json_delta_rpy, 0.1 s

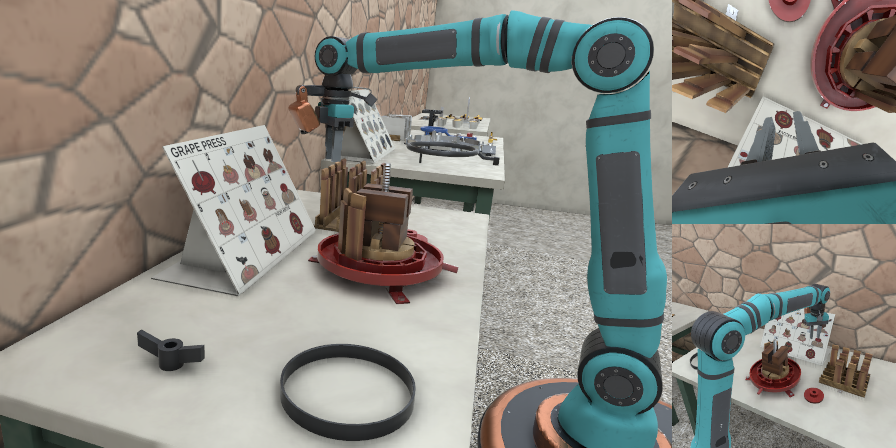R 704 -204 215, 0 1 -100, -57 82 1, 27. Base. Camera 465 961 418, 18 -94 -30, -98 -20 5

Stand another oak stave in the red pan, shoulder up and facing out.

{"arm": {"position": {"x": 7.2, "y": -18.3, "z": -3.7}, "rotation": {"roll": -0.1, "pitch": 0.4, "yaw": 9.2}}}
